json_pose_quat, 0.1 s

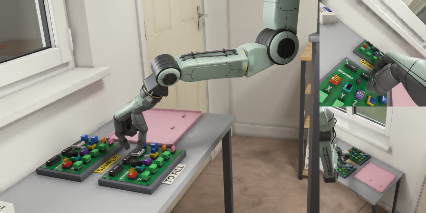R 334 412 77, 0 -1 -100, 92 39 0, 11, tips 20 34 148, 21 76 150, 8 52 89, -13 48 80. Camera -623 1045 576, 75 -58 -32, -64 -77 -9
{"arm": {"position": [0.334, 0.412, 0.077], "rotation": [0.003, 0.550, 0.835, -0.003], "gripper": 0.011, "thumb": [0.020, 0.034, 0.148], "index": [0.021, 0.076, 0.150], "middle": [0.008, 0.052, 0.089], "ring": [-0.013, 0.048, 0.080]}}

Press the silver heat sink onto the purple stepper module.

{"arm": {"position": [0.340, 0.430, 0.067], "rotation": [0.001, 0.543, 0.839, 0.000], "gripper": 0.007, "thumb": [0.019, 0.037, 0.148], "index": [0.021, 0.072, 0.150], "ring": [-0.013, 0.048, 0.079]}}
